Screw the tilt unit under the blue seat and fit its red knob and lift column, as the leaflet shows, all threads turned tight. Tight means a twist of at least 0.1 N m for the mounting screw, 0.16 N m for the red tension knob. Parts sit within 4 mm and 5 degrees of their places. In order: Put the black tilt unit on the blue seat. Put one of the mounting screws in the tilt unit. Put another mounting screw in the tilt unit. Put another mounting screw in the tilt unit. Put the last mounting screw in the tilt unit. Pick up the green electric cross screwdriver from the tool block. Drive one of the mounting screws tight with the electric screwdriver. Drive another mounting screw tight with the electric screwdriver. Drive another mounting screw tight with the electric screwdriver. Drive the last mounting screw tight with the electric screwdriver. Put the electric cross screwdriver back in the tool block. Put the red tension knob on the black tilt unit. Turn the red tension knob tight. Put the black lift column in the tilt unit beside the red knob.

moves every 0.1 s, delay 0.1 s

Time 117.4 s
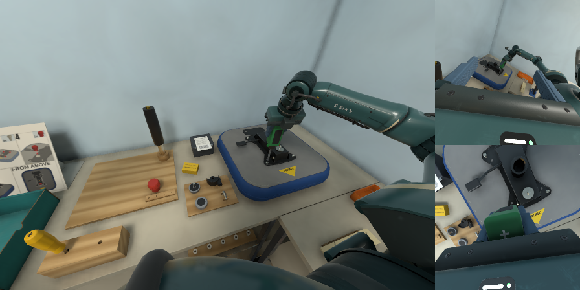C539 R556581367499594534600499505042e613544301 L423498293582507557557484420110e372561229 E479539

hold
hold
hold
hold
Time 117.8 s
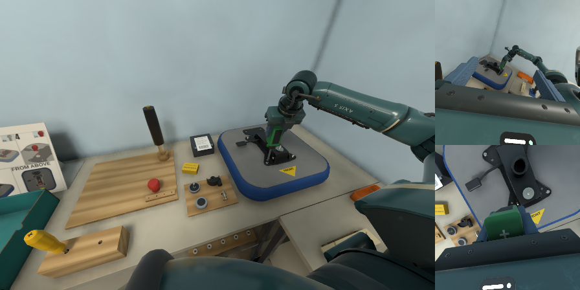C539 R556581367499594534600499506042e613544301 L423498293582507557557484420110e372561229 E479539

hold
hold
hold
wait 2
R501506500
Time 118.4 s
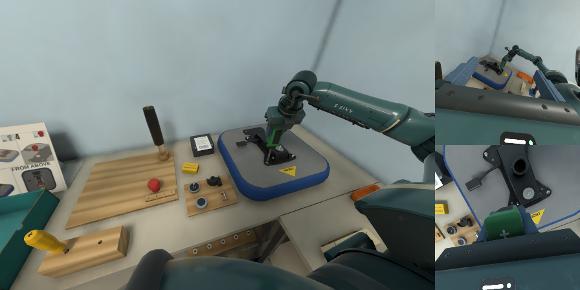C539 R556581368499594534600499507042e613544301 L423498293582507557557484420110e372561229 E479539

hold
R500505500499501501500
R500501500499499501500
R500496500499498501500
R500489500
R506482494500502500500
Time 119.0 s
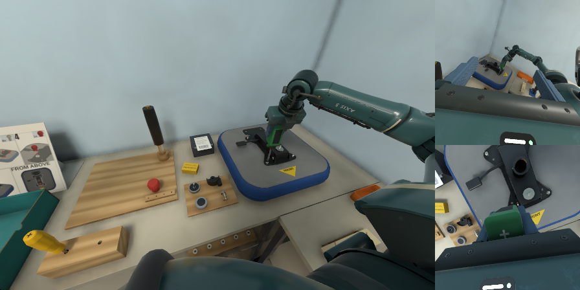C539 R556580367497594534600500509042e613544300 L423498293582507557557484420110e371561229 E479539

R521482484500507500500
R535488483500510500500
R544492492500512500500
R546494503500512500500
